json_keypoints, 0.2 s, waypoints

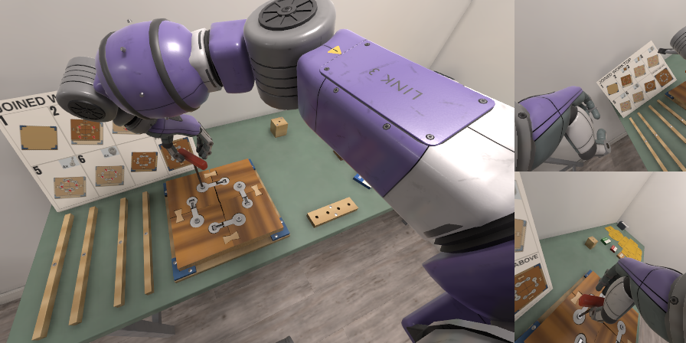R 528 -6 167, 0 0 -100, 21 -98 0, 33, tips 15 23 124, 21 71 126, 4 71 125, -12 72 122. L 397 401 408, 0 0 -100, -100 0 0, 12, tips 18 -28 106, 18 -66 108, 6 -43 74, -10 -40 65. Base. Head -22 49. Camera 141 -29 504, 61 -24 -76, -37 -93 0
{"right": {"points": [528.2, -6.2, 287.3, 522.5, 19.7, 167.3, 533.5, -32.2, 167.3], "thumb": [15.1, 22.7, 124.4], "index": [21.2, 70.8, 125.7], "middle": [3.9, 70.7, 125.1], "ring": [-12.1, 72.0, 121.7]}, "left": {"points": [397.0, 401.3, 527.8, 381.1, 401.3, 407.7, 413.0, 401.4, 407.8], "thumb": [17.7, -27.9, 105.9], "index": [18.0, -66.2, 108.2], "middle": [6.0, -43.4, 74.1], "ring": [-9.7, -40.1, 65.5]}, "base": [0.0, 0.0, 0.000], "head": [-0.383, 0.857]}

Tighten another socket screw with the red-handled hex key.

{"right": {"points": [527.5, -3.1, 300.1, 512.9, 18.9, 180.1, 541.5, -25.4, 180.1], "thumb": [15.3, 23.0, 124.3], "middle": [4.8, 70.2, 125.1], "ring": [-12.1, 71.2, 120.9]}, "left": {"points": [396.6, 400.8, 528.1, 380.5, 400.8, 408.1, 412.9, 400.9, 408.1], "thumb": [17.6, -27.5, 106.7], "index": [18.5, -65.3, 108.3], "middle": [6.1, -43.5, 73.5], "ring": [-9.7, -40.2, 64.7]}, "head": [-0.381, 0.857]}
